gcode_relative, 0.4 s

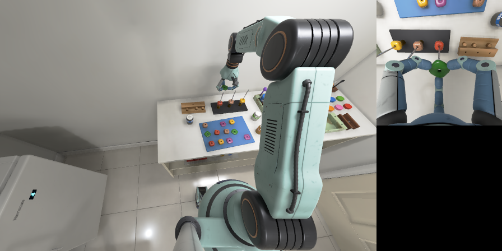R 594 2 192, 0 0 -100, 37 93 0, 34, tips 0 -25 132, 22 12 132, -22 11 132. Base. Camera 35 211 731, 49 0 -87, 1 -100 0

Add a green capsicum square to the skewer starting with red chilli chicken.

G91 G1 X-2.7 Y-1.6 Z-24.7 A0.0 B0.0 C0.0 S18.8
